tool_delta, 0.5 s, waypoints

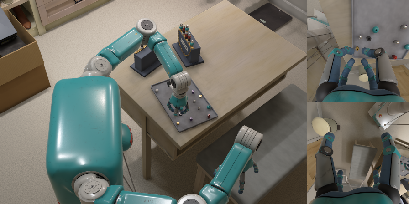R 304 1213 640, 0 100 0, -8 0 100, 126, tips 0 -73 123, 72 0 123, 0 72 123, -72 0 123. L 126 1427 1068, 0 100 0, 29 0 96, 28, tips 0 21 123, 20 0 123, 0 -20 123, -20 0 123. Base. Camera 1514, 1 79 62, 100 -1 0

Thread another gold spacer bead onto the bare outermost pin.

R500500500t500500500m500500500r500500500 L491487525500500501501t500500499i500500500m500500500r500500500 B500500500
